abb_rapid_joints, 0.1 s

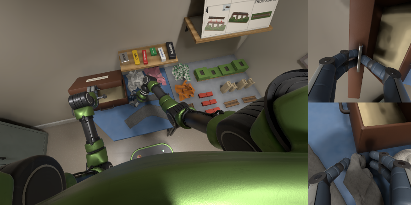R joints -14 22 52 42 -96 0, 535 51 50, 21 63 -75, 98 -13 16, 40, tips 0 -29 146, 12 28 147, -12 28 147. L joints 5 -6 119 2 -92 -5, 566 251 243, 87 0 -50, -50 0 -87, 3, tips 0 10 143, 12 -10 145, -12 -10 145. Torso joints 756. Base. Camera 92 -13 939, 40 -10 -91, -24 -97 0
T_ROB_R: MoveAbsJ [-14.3,21.8,51.5,42.1,-96.1,-0.2], vmax, fine, tool0;
T_ROB_R: g_MoveTo 39.9;
T_ROB_R: Set_thumb [0.0,-28.7,145.7];
T_ROB_R: Set_index [11.5,28.2,146.9];
T_ROB_R: Set_middle [-11.5,28.2,146.6];
T_ROB_L: MoveAbsJ [5.2,-6.4,118.9,1.8,-92.4,-4.7], vmax, fine, tool0;
T_ROB_L: g_MoveTo 2.9;
T_ROB_L: Set_thumb [0.0,9.6,142.9];
T_ROB_L: Set_index [11.5,-10.4,145.5];
T_ROB_L: Set_middle [-11.5,-10.5,145.1];
Set_torso [755.9];
Set_base [0.0,0.0,0.0];

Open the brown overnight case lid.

T_ROB_R: Set_thumb [0.0,-28.1,145.7];
T_ROB_R: Set_index [11.5,28.3,146.8];
T_ROB_R: Set_middle [-11.5,28.3,146.6];
T_ROB_L: MoveAbsJ [5.0,-5.3,119.0,1.6,-94.1,-4.6], vmax, fine, tool0;
T_ROB_L: g_MoveTo 0.1;
T_ROB_L: Set_thumb [0.0,5.6,140.9];
T_ROB_L: Set_index [11.5,-9.5,145.2];
T_ROB_L: Set_middle [-11.5,-8.0,144.2];
